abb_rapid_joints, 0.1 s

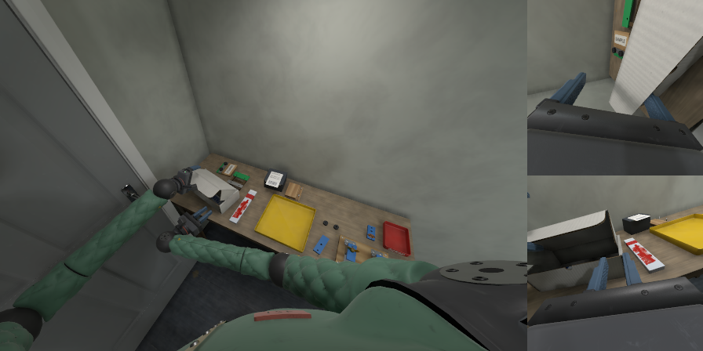R joints 24 -8 -66 72 -65 -114 -86, 668 153 105, 63 -77 -10, -77 -64 0, 27. L joints 27 42 -44 104 -151 36 -80, 837 191 191, 75 -42 -50, -33 41 -85, 98. Torso joints 906. Base. Head -13 46. Camera 142 -10 866, 67 -16 -73, -22 -97 1
T_ROB_R: MoveAbsJ [24.0,-7.8,-65.6,71.7,-64.6,-114.2,-85.7], vmax, fine, tool0;
T_ROB_R: g_MoveTo 27.0;
T_ROB_L: MoveAbsJ [26.6,42.3,-44.2,104.4,-150.9,36.0,-79.7], vmax, fine, tool0;
T_ROB_L: g_MoveTo 98.3;
Set_torso [906.0];
Set_base [0.0,0.0,0.0];
Set_head [-13.0,46.1];

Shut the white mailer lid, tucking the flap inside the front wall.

T_ROB_R: MoveAbsJ [24.0,-7.8,-65.5,71.6,-64.3,-114.3,-85.6], vmax, fine, tool0;
T_ROB_L: MoveAbsJ [26.5,42.3,-44.2,104.4,-150.8,35.9,-79.7], vmax, fine, tool0;
Set_base [0.1,0.1,0.0];
